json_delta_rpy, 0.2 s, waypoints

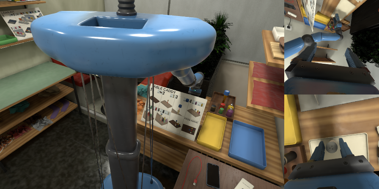R 519 -427 73, -37 12 -92, 31 95 0, 48. L 511 -86 437, -3 -85 -53, 100 -4 0, 94. Base. Camera -675 -169 915, 82 12 -56, 16 -99 2

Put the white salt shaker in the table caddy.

{"right": {"position": {"x": 0.3, "y": -0.1, "z": -0.3}, "grip": 0.47}, "left": {"position": {"x": -0.1, "y": -0.2, "z": 0.0}}, "base": {"forward": -0.1, "left": 0.0, "turn_left": 0.0}}
